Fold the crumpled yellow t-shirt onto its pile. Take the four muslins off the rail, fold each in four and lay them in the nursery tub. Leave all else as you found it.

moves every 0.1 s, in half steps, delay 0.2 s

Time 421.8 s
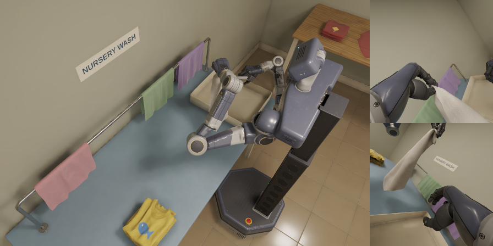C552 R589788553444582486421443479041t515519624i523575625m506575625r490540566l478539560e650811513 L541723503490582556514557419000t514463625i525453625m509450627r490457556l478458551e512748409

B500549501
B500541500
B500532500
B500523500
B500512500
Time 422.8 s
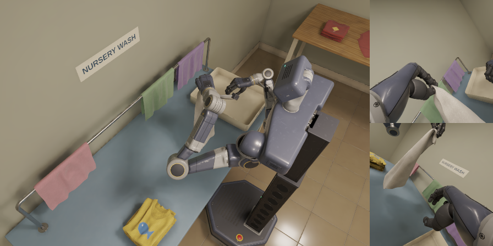C552 R573788530444582485421442479041t515519624i523575625m506575625r490540566l478539560e634811491 L525723481490582556514557419000t514463625i525453625m509450627r490457556l478458551e495748386

hold
hold
hold
hold
hold
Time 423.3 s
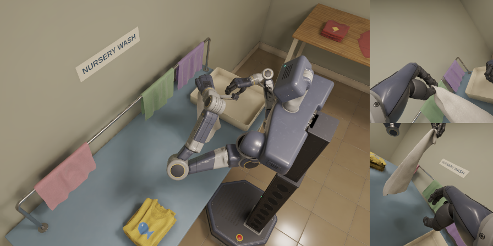C552 R572788530444582485421442479041t515519624i523575625m506575625r490540566l478539560e634811490 L525723480490582556514557419000t514463625i525453625m509450627r490457556l478458551e495748385

hold
hold
hold
hold
hold
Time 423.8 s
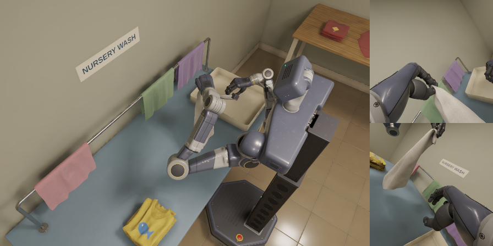C552 R572788530444582485421442479041t515519624i523575625m506575625r490540566l478539560e634811490 L525723480490582556514557419000t514463625i525453625m509450627r490457556l478458551e495748385

hold
hold
hold
hold
hold
